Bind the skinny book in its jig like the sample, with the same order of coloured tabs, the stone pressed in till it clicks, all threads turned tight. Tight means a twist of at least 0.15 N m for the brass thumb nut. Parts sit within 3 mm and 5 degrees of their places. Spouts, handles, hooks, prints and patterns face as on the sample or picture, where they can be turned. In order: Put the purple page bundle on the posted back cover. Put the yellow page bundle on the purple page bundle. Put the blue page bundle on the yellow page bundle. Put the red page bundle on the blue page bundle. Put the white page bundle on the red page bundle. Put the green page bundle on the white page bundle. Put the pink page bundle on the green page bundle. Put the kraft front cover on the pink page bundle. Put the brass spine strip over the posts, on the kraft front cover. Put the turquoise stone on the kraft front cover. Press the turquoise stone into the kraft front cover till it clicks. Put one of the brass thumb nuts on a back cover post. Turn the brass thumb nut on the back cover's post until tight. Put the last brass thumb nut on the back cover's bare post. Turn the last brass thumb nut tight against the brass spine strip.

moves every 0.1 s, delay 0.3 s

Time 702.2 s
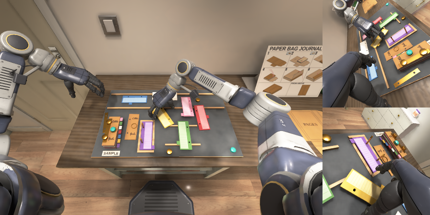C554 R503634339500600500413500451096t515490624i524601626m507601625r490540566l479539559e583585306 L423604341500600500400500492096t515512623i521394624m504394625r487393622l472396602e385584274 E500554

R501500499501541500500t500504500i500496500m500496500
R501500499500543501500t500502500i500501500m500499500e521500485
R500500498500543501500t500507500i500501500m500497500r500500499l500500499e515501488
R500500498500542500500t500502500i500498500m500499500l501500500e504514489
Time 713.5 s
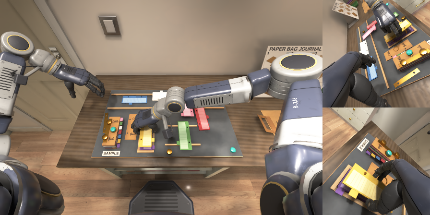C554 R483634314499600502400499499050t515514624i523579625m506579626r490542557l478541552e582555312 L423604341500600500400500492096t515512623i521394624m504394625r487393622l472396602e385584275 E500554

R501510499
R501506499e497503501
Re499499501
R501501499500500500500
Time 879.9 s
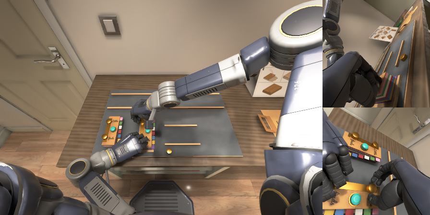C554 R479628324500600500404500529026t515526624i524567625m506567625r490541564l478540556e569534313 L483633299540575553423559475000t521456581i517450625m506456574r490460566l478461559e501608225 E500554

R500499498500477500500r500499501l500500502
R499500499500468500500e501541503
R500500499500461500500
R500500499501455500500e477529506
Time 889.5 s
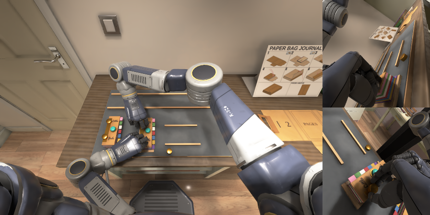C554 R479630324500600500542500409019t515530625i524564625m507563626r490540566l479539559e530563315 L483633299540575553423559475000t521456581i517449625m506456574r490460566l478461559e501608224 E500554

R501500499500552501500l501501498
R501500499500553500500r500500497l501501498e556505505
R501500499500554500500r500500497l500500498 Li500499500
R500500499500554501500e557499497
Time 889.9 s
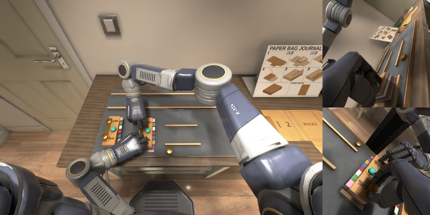C554 R479631324500600501508501400016t515531624i523563625m506562625r490540562l479540556e539565317 L483633299541575553423559475000t521456581i517449625m506456574r490460566l478461559e501608224 E500554

R500500499500553501500r500501498l500500498
R500500499500551501500e544487492
R500500499500546501500
R500500500500542501500r499501499l500501499e515463496
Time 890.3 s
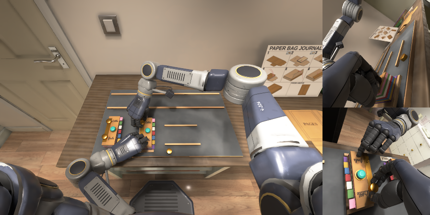C554 R479630324501600501427501432016t515532624i523563625m506562625r490540559l479540553e568565317 L483633299540575553423559475000t521456581i517450625m506456574r490460566l478461559e500608224 E500554

R499500500500535500500
R499500500500525500500e494459498
R499500500500518501500t501511497m500493497r500501499l500501499
R500500500500516500500
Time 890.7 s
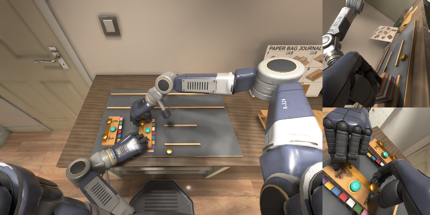C554 R479631324500600500401500485016t515532624i523563625m506563625r490541557l479541552e576557315 L483634299540575553423559475000t521456581i517450625m506456574r490460566l478461559e500608225 E500554

R500500500500515500500
R500500500500515500500
R500500500500516500500e476472495
R500500499499519499500e494498501
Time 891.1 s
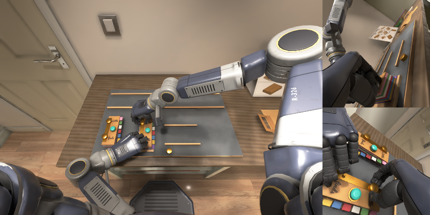C554 R479630324500600500401500516016t515532624i523563625m506562625r490542556l478542551e571540314 L483633299540575553423559475000t521456581i517450625m506456574r490460566l478461559e500608225 E500554

R500500499499522500500e513525507
R500500500500525501500
R500500500501525500500
R500500500501530500500 Li499498500
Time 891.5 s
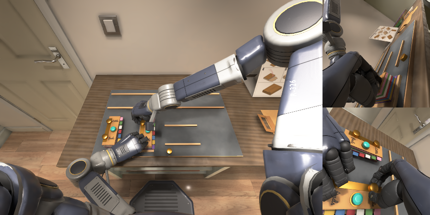C554 R479631324501600500408501539016t515532624i523563625m506562625r490542556l478542551e564531313 L483634299540575553423559475000t521456581i517449625m506456574r490460566l478461559e501608225 E500554

R500500500500542500500e478522508
R500500500500550500500e463518508
R500500501500553500500e453516505
R500500500500544499500
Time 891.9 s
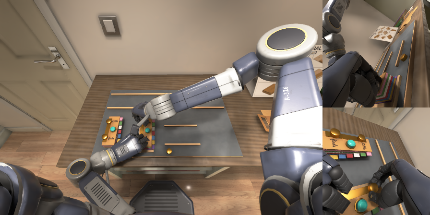C554 R479631324500600500430500572016t515532624i523563625m506562625r490542556l478542551e567543316 L483634299540575553423559475000t521456581i517450625m506456574r490460566l478461559e500608225 E500554

R501499500500523499500t499512497m500495498r500501500
hold
hold
R501500500
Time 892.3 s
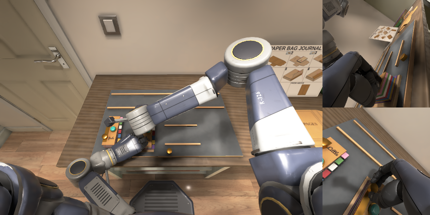C554 R479630324499600500494500600016t515531624i523563625m506562625r490542556l478542551e550550318 L483633299540575553423559475000t521456581i517449625m506456574r490460566l478461559e501608225 E500554

Rt500506498i500497499m500497499 Li500499500
Rt500501500i500499500m500499500
Rt500499500i500502500m500501500
Rt500498500i500503500m500503500
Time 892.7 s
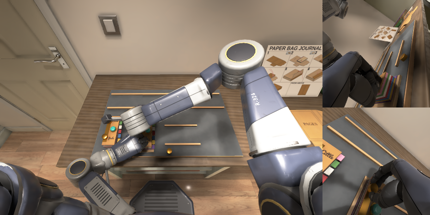C554 R479630324500600500500500600016t514531625i523562625m506562625r490543556l478542551e549551318 L483633299540575553423559475000t521456581i517449625m506456574r490460566l478461559e501608225 E500554

Rt500497500i500504500m500504500
Rt500497500m500504500
Rt501497500r500499501l500500501
Rt501499500r500498503l500498504
Rr500499503l500499503 Li500499500
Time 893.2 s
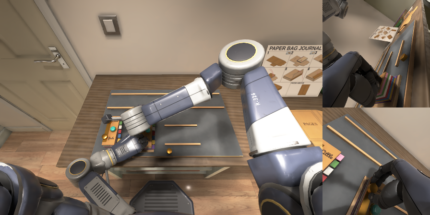C554 R479630324500600500500500600022t513528625i524565625m506565625r490543556l478542551e549551318 L483633299540575553423559475000t521456581i517449625m506456574r490460566l478461559e501608225 E500554

Rr500499506l500499504
R500498499500490500500t501500500r500499505
R500496499500470500500r500500504l501498504e528487499
R501495500500454500500r500500502e543481496
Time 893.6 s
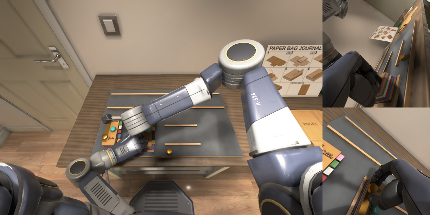C554 R479630324500600500500500600026t514526625i524567625m506567625r490542559l478541554e549551318 L483633299540575553423559475000t521456581i517449625m506456574r490460566l478461559e501608225 E500554

R502495499500447500500r500500502l501499503e545481492
R501496499500451500500e537481491
R500497499500463501500e521482492
R500499500500472501500r500499501
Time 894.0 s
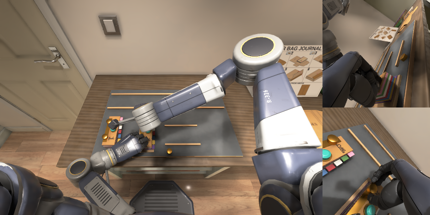C554 R479629324501600500453501588026t515526625i524567625m506567625r490541564l479539558e564544317 L483633299540575553423559475000t521456581i517449625m506456574r490460566l478461559e501608225 E500554

R500500499500474501500e498476493
R500499500500475500500
R499498501500478500500e503498499
R499499501500481501500
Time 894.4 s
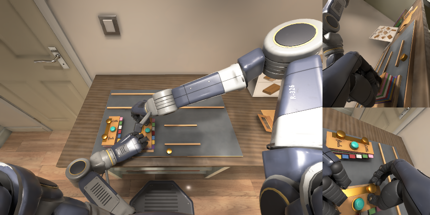C554 R479629323501600500414501551026t515526625i524567625m506567625r490540566l479539559e568535313 L483633299540575553423559475000t521456581i517450625m506456574r490460566l478461559e500608224 E500554

R501500499500481501500
R501500499500480500500
R500500499500480500500
R500500499501474500500e507539502
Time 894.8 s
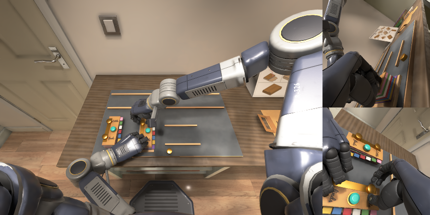C554 R479629324500600500403500525026t515526625i524567625m506567625r490540566l479539559e571537313 L483634299540575553423559475000t521456581i517449625m506456574r490460566l478461559e501608225 E500554

R500500499501465500500
R500500499500459500500e484535505
R499500499500453500500
R499500499501449500500e459515508
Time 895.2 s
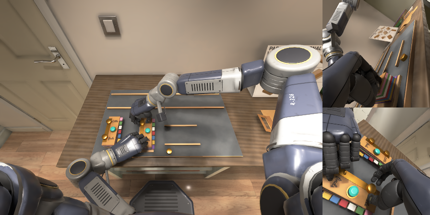C554 R479629324500600500400500493026t515526625i524567625m506567625r490540566l479539559e577554314 L483634299540575553423559475000t521456581i517450625m506456574r490460566l478461559e500608224 E500554

R500500499501447500500
R500500499501446499500e442499505
R500502499500446499500
R500503500501447499500e440496496 Li499498500
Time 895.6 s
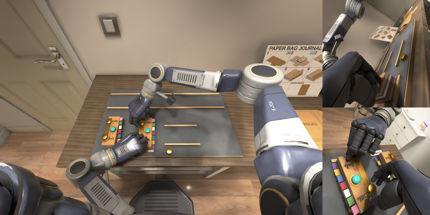C554 R479629324500600500427500432026t515526625i524567625m506567625r490540566l479539559e566565317 L483633299540575553423559475000t521456581i517450625m506456574r490460566l478461559e500608224 E500554

R500504500501447499500
R501504500501452499500e453495490
R501502499501471499500e475494493
R501500500501489500500
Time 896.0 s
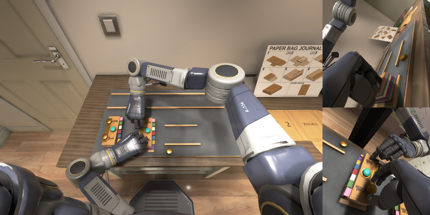C554 R479629324499600500508500400026t515526625i524567625m506567625r490540566l479539559e536565316 L483633299540575553423559475000t521456581i517449625m506456574r490460566l478461559e501608224 E500554

Li500499500
hold
Li500499500
Rt500502500i500499500m500499500
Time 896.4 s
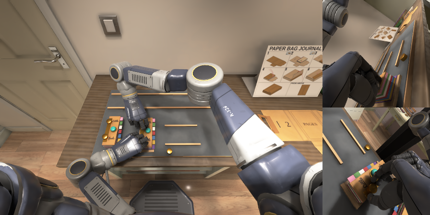C554 R479630324499600500542500409026t515526625i524567625m506567625r490540566l479539559e530564315 L483634299540575553423559475000t521456581i517449625m506456574r490460566l478461559e501608225 E500554

Rt500507500i500495500m500495500
hold
Rt500502499i500499500m500499500
Rt500505498i500500499m500499499r500501498l500500499
Rt501506498i500499499r500500497l500500497
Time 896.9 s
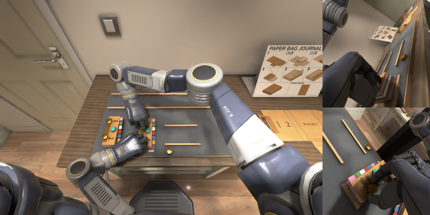C554 R479630324500600500543500410023t515528625i524565625m506565625r490540566l479539559e530564315 L483633299540575553423559475000t521456581i517449625m506456574r490460566l478461559e501608224 E500554

Rt501507498i500498499m500497499r500500497
R501500499500514500500r500500497l501500497
R501500499500535500500r500500497l501501498
R501500499500548500500t500506499r500500497l501501498e542506510
R502500499500551500500l500501498 Li500500499
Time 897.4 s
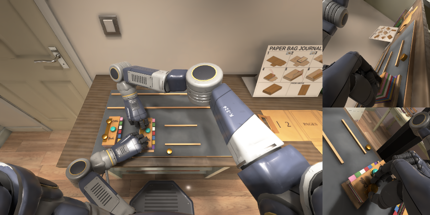C554 R479631324500600500541500409018t515531624i524563625m506563625r490540563l479539557e532564315 L483633299540575553423559475000t521456581i517449625m506456574r490460566l478461559e501608224 E500554

R501499499500552500500r500501498e555504504
R501499499500552500500l500501499
R501499499500552501500e555498496
R500499499501552501500t502506499i499498500r499501499
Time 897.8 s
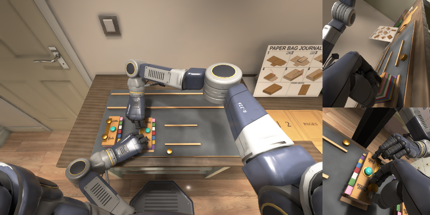C554 R479630324500600500482500402017t514531624i524562624m506563625r490540560l479540554e546566318 L483633299540575553423559475000t521456581i517449625m506456574r490460566l478461559e501608224 E500554

R500499499501551501500e543484492
R500499499500549501500e530470494
R500500499500542501500e513458496
R500500500500530501500 Li500499500
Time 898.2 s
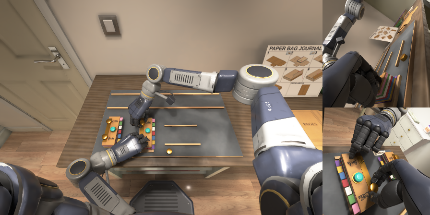C554 R479631324501600501413501450017t514531624i524563625m506564625r490541559l479541553e573563316 L483634299540575553423559475000t521456581i517450625m506456574r490460566l478461559e500608224 E500554

R500499500500521500500e494465498
R500500500500518500500
R500500500500518500500t501503499m500498499 Li500499500
R500500499500518500500r500500501
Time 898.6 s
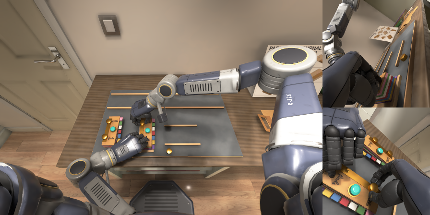C554 R479631324500600500400500499017t515532624i524564625m506564625r490541559l479541553e576551315 L483633299540575553423559475000t521456581i517450625m506456574r490460566l478461559e500608225 E500554

R500500499500517500500l500499501e474467494
R500500499499517500500t500503499e489488498
R500500499499517500500e505510503
R500500499500517500500e513523506
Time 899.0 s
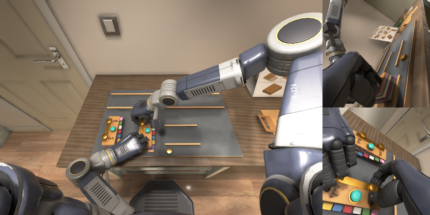C554 R479631324500600501403500525017t516532624i524564625m506564625r490541559l479541553e567534313 L483633299540575553423559475000t521456581i517450625m506456574r490460566l478461559e500608225 E500554

R500499500501517500500e512526506
R500499500501517500500
R500500500500514500500
R500500500500508500500
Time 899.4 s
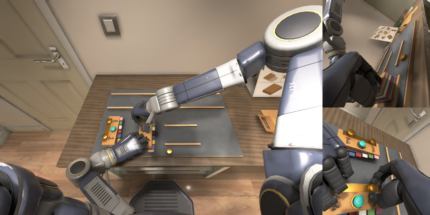C554 R479631324500600500412500548017t515531624i524563625m506564625r490541560l478540554e567535314 L483633299540575553423559475000t521456581i517449625m506456574r490460566l478461559e501608225 E500554

hold
hold
R500500499500523500500e489511505
R500500500500546500500t501508498i499496499m500497499e470519508
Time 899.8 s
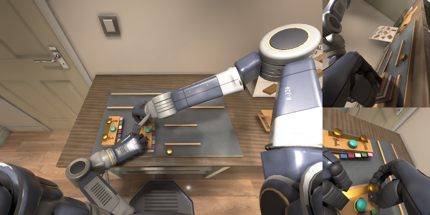C554 R479630324500600500423500564018t515531624i524563625m506563625r490541560l478540554e568542315 L483633299540575553423559475000t521456581i517449625m506456574r490460566l478461559e501608225 E500554

R500499500500556500500t501512497i499493498m500496499r500501499l501501499
R500499500500555500500t501515495i499492497m500494498r500501498l500501498e450518504 Li500498500
R500499500501537499500t501517495
Rt502518494i499492497r500501498l500501498
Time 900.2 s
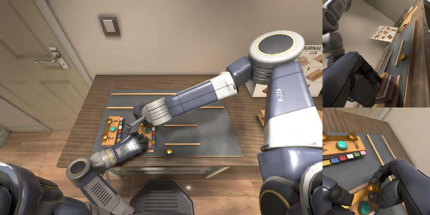C554 R479630324500600500458500591017t515531624i523563625m506563625r490541560l478540554e558548318 L483633299540575553423559475000t521456581i517450625m506456574r490460566l478461559e500608225 E500554

R501499500m500494498r500501498
R501499500500500500500
hold
Rt502514496i498494498m500495498 Li500499500
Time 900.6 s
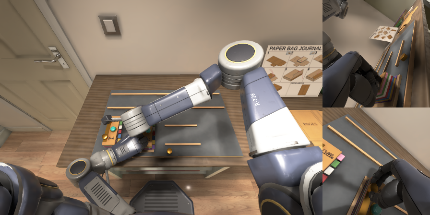C554 R479631324500600500500500600015t515532624i524562624m506562625r490542558l478541552e549551318 L483633299540575553423559475000t521456581i517449625m506456574r490460566l478461559e501608225 E500554

Rt501505498i499498499m500498499
Rt500499500i500501500m500501500
Rt500498500i501502500m500502500
Rt500498500i500503500m500504500
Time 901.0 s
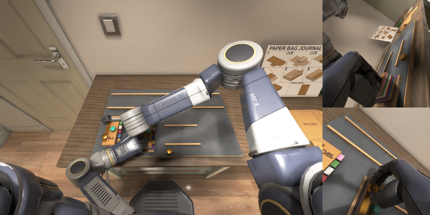C554 R479631324500600500500500600016t515532624i524562624m506562625r490543556l478542551e548551318 L483633299540575553423559475000t521456581i517449625m506456574r490460566l478461559e501608225 E500554

Rt500498500i500503500
Ri500501500
Ri500499500
R500500499500498500500t500499500i500500501m500501500r500498503l501498502 Li500500499
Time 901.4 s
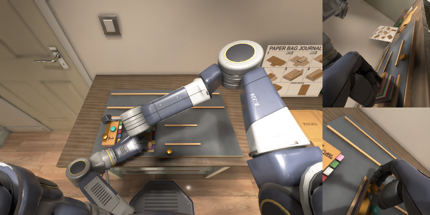C554 R479630324500600500500500600022t515528624i524565624m506565625r490543556l478542551e549551318 L483633299540575553423559475000t521456581i517449625m506456574r490460566l478461559e501608225 E500554

R500498499500480500500r500497504l500499503
R501495499500459500500t500499500i500502500r500498506l501498506e540485498
R502494500500449500500r500499505l500499504e547478494
R502495499500448500500r500500504e543479491
